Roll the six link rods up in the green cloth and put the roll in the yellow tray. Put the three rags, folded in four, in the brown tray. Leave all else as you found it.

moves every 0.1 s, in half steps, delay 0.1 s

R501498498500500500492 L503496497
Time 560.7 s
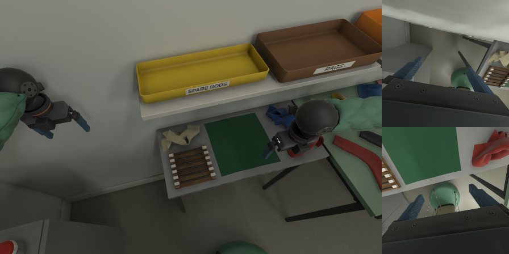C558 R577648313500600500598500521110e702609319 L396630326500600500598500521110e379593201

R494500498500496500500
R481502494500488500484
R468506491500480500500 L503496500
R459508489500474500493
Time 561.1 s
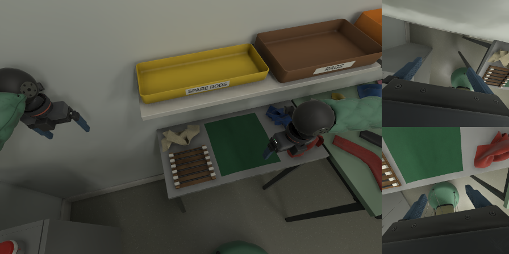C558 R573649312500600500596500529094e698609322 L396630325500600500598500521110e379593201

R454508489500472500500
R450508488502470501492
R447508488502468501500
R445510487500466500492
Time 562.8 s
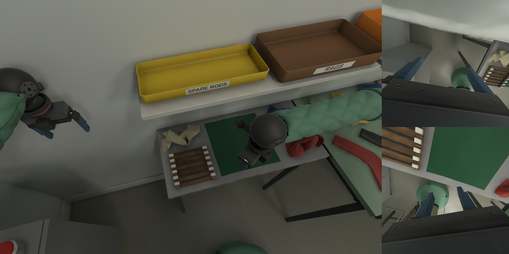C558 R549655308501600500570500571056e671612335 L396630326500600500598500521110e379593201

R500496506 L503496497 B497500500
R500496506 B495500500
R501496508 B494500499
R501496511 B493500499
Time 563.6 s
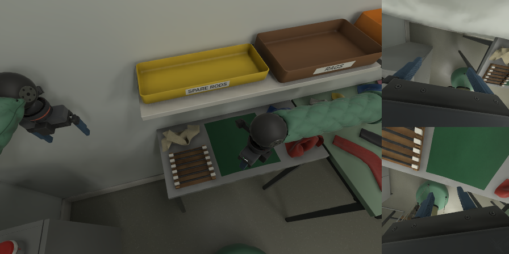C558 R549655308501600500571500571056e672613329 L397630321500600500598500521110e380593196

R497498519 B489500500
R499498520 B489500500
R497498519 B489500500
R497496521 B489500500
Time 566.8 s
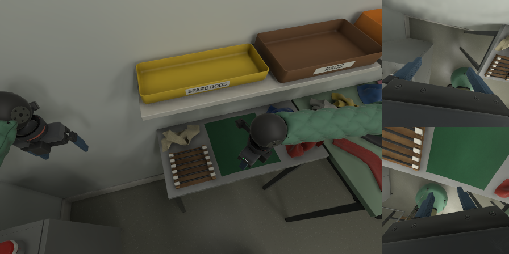C558 R549655308501600500571500571056e674614317 L400630307500600500598500521110e383593183

hold
R493502496500492500496
R480508493500486500492
R470512492500480500500
R467514492500476500490
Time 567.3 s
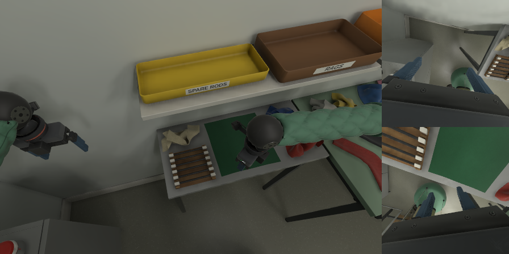C558 R545656307501600500564500577048e670615318 L400630307500600500598500521110e383593183

R463516491502474501500
R458516490502472501497
R457518489499470502500
R454520489499468502496
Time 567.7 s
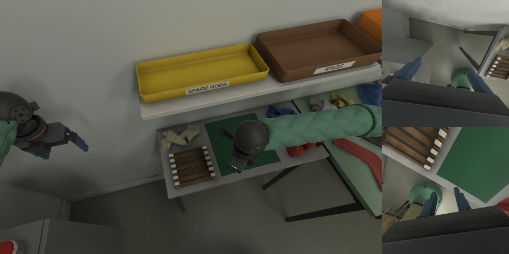C558 R538660306500600500550499587041e663617320 L400630307500600500598500521110e383593183

R455520490500468500500
R455518490502468501496
R455518488502470501500e450514509
R457516489502472501497e451510508
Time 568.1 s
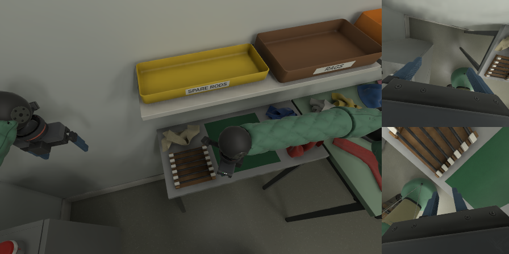C558 R527665304500600500526500596033e651621323 L400630307500600500598500521110e383593183

R458514490500474500500
R461516490500474500497
R464514493499476502500
R464512493499476502497
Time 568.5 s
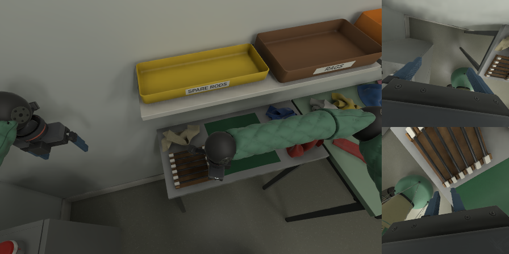C558 R518669302500600500508500600027e642623324 L400630307500600500598500521110e383593183

R464512493502478501500
R463512491502478501500
R464512493500478500500
R464512493500480500495
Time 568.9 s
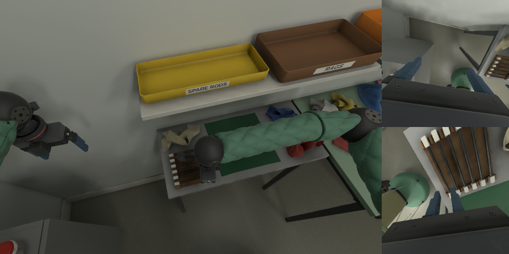C558 R511671301500600500493500600024e636624324 L400630307500600500598500521110e383593183

R468510494502480501500
R472508492502482501500
R478506494500486500500
R484504497500490500500
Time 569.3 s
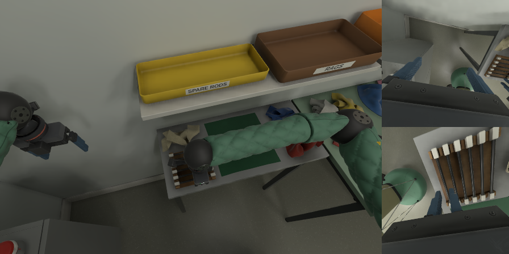C558 R504674300500600500480500598019e628626324 L400630307500600500598500521110e383593183

R491500498
R497498497502498501497
hold
hold
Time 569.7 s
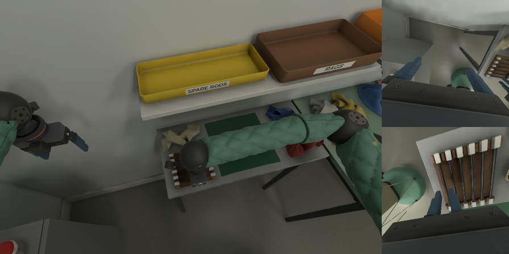C558 R502675300500600500476500597018e626627324 L400630307500600500598500521110e383593183

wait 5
R504494498
hold
R504494498
hold
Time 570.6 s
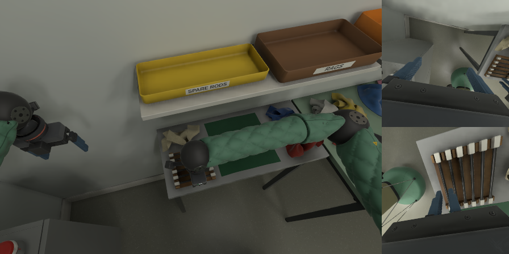C558 R503674300500600500477500597016e626626324 L400630307500600500598500521110e383593183

hold
R501506498e494502500
R501514498
R503520500
R503524500
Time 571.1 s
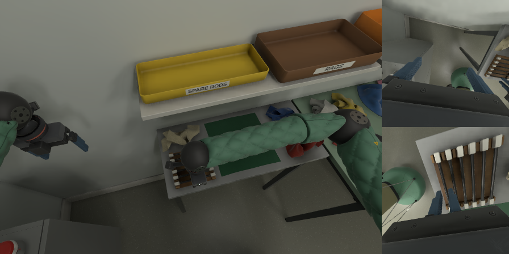C558 R503676300500600500477500597016e626627324 L400630307500600500598500521110e383593183

R503526500
R501522498
R501516498
R501510498
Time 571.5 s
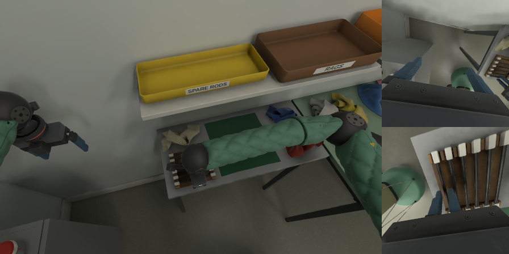C558 R503682300500600500477500597016e626630324 L400630307500600500598500521110e383593183

hold
hold
R503498497500500500484
hold
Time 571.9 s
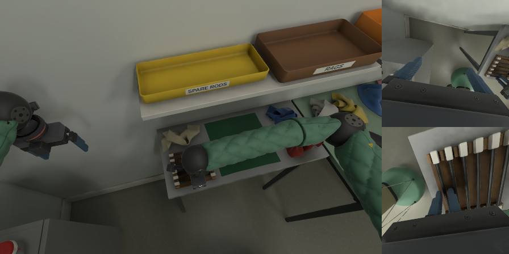C558 R503683300500600500477500597016e626630324 L400630307500600500598500521110e383593183

hold
hold
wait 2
R503490500
R503482500
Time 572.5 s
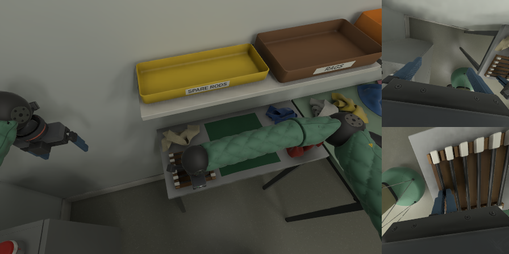C558 R503683300500600500477500597006e626630324 L400630307500600500598500521110e383593183

R506476500
R506476500
R506478500
R507482501
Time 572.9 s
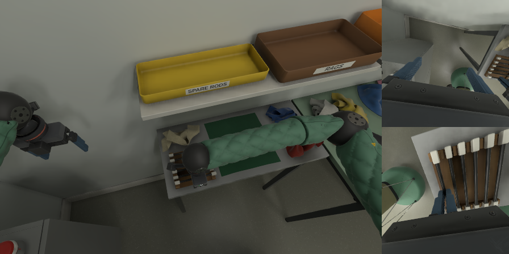C558 R503679300500600500477500597006e627628324 L400630307500600500598500521110e383593183

R513488503
R522492511
R535494520
R547494528
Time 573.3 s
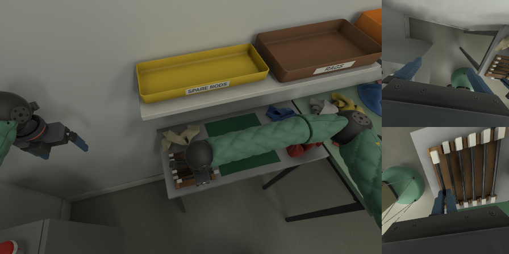C558 R506677302500600500477500597006e629628324 L400630307500600500598500521110e383593183

R559496533
R565496538e561502497
R567496542e568500495
R568494543e566500494
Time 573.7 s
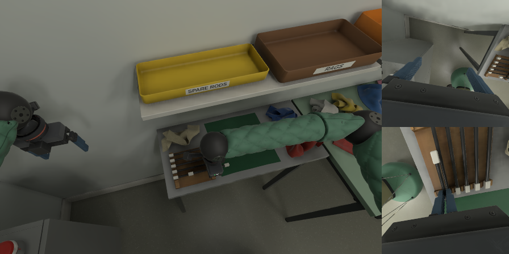C558 R520677310500600500476500597006e645627324 L400630307500600500598500521110e383593183

R566496543
R563500541
R557498541
R557502544
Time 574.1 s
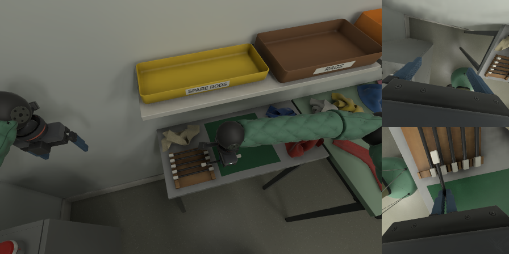C558 R533677320500600500477500597006e659628321 L400630307500600500598500521110e383594183

R557506547
R557508550e547508488
R556510551e542504488
R555512553500500500500
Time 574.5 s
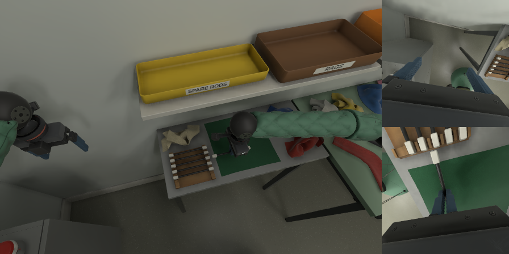C558 R544679330500600500476500597006e670628319 L400630307500600500598500521110e383593183

R549514548
R544508544
R537508534
R530506526
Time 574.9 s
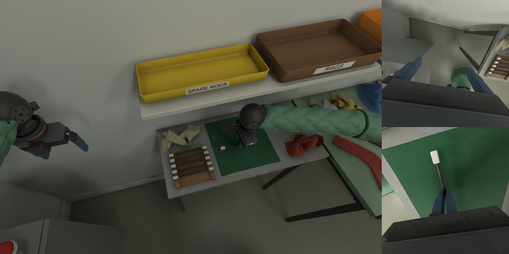C558 R553682339500600500476500597006e676630317 L400630307500600500598500521110e383594183

R516504512
R507500504
hold
R501496498
hold
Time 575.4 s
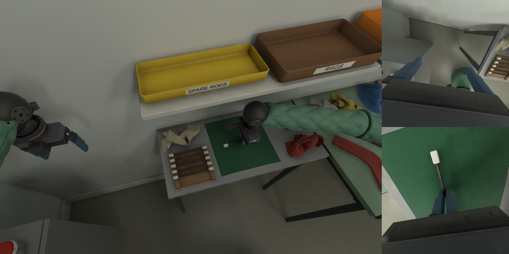C558 R555683341500600500476500597006e679631315 L400630307500600500598500521110e383594183

hold
R501502498
R501506498
R500510500
R500510500
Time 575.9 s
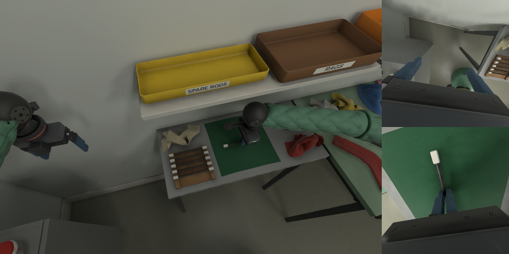C558 R555684341500600500476500597006e679631316 L400630307500600500598500521110e383594183

R501508498
R503504500500500500510
hold
R501498498
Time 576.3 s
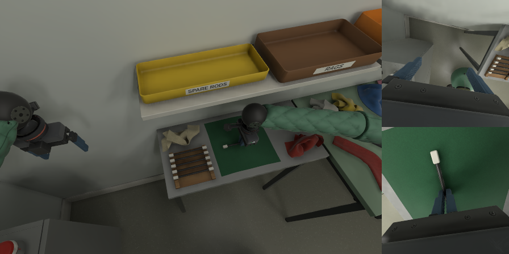C558 R555686342500600500476500597016e679632316 L400630307500600500598500521110e383594183

hold
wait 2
R500486497
R497476497
R495468496
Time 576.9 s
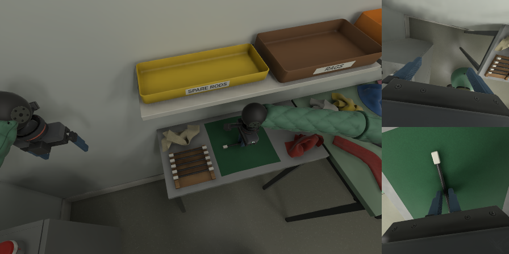C558 R555684341500600500476500597016e678631316 L400630307500600500598500521110e383594183

R493466496
R491470495
R488478492
R481486486
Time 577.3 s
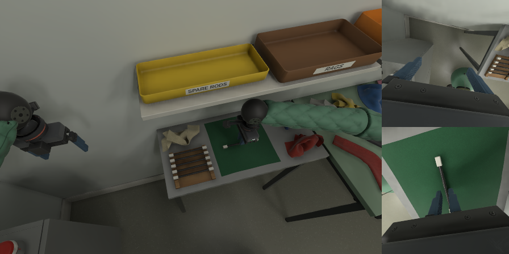C558 R553679341500600500476500597016e677629316 L400630307500600500598500521110e383594183

R470490479
R455492469e454496516
R442494460
R431494451
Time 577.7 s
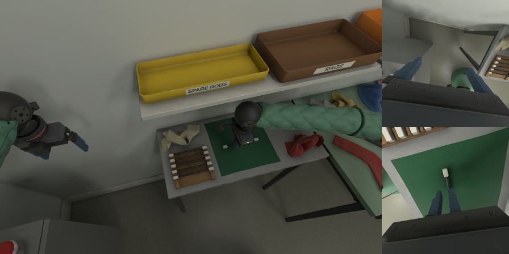C558 R543677335500600500476500597016e669628319 L400630307500600500598500521110e383595183

R424496445
R424496445
R421496445e417500516
R430496450
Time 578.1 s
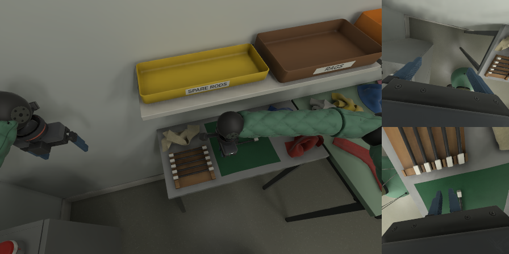C558 R529677325501600500476500597016e657628322 L400630307500600500598500521110e383594183

R434496451
R444500457
R446498461
R449500464
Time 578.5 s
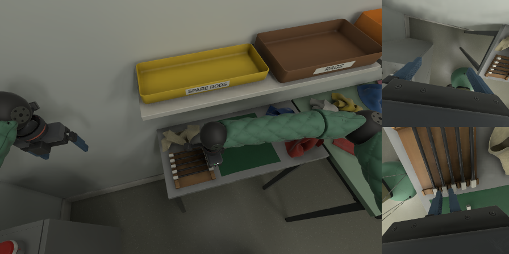C558 R516677316501600500476500597016e643627324 L400630307500600500598500521110e383594183

R450500462
R455502466
R459502467e449502501
R471504478
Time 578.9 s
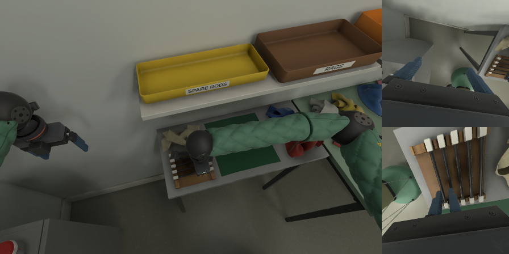C558 R505678309500600500476500597016e631628324 L400630307500600500598500521110e383594183

R481504486
R491508492
R497510495
R500514497
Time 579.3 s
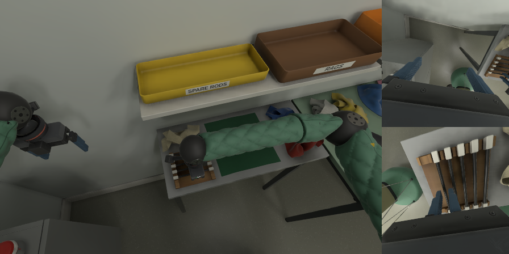C558 R501680306500600500476500597016e626628324 L400630307500600500598500521110e383594183

R500514497
R501512498
R500506500
R501502498
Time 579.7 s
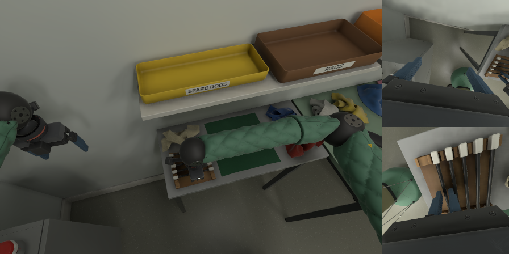C558 R501683306500600500476500597016e626630324 L400630307500600500598500521110e383594183

R501500498
R503498500500500500484
hold
hold
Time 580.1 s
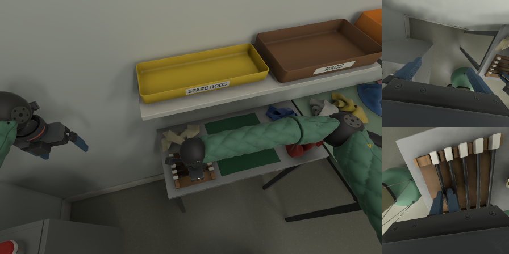C558 R501683306500600500476500597007e626631324 L400630307500600500598500521110e383594183

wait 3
R503490497 Le501488511
R504482498
R504476498
R506480500
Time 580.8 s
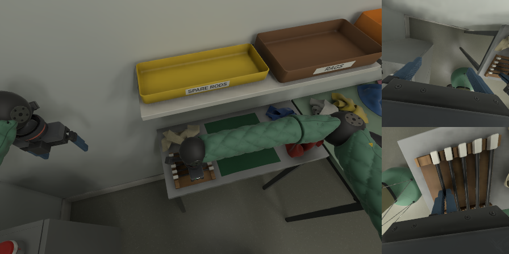C558 R501681306500600500476500597006e626629324 L400630307500600500598500521110e383593183

R504478501
R507482501
R513486503
R523490510
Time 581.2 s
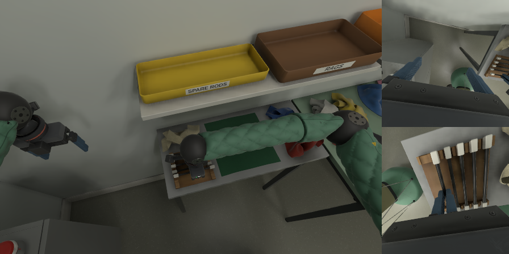C558 R502678306500600500476500597006e627627324 L400630307500600500598500521110e383593183

R538494517
R550494525
R559494530
R565494535e558504497
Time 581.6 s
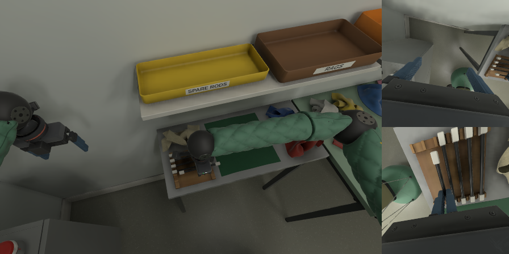C558 R510677311500600500476500597006e637627324 L400630307500600500598500521110e383593183

R568496538e566498497
R569496539
R566498536
R564496537
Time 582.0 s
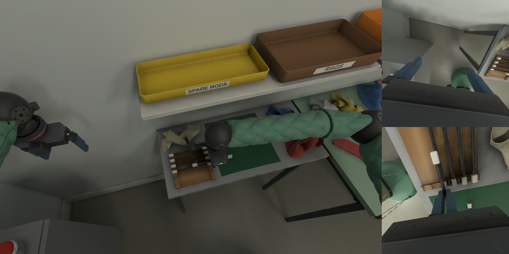C558 R522677318500600500476500597006e648627323 L400630307500600500598500521110e383594183

R563500534
R561500534
R562502535
R565506538e553504488
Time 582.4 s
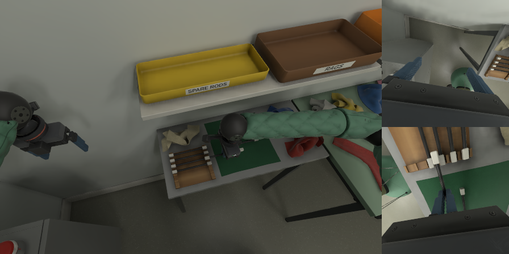C558 R536677326500600500476500597006e664628320 L400630307500600500598500521110e383593183

R564510537 Le501498514
R562510535
R555510531
R547514525
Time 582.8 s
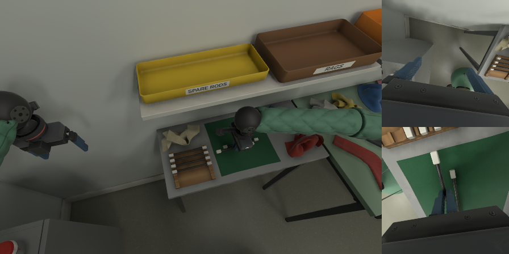C558 R549680334500600500476500597006e676628317 L400630307500600500598500521110e383593183

R535510520
R524508512
R513508506
R507506501
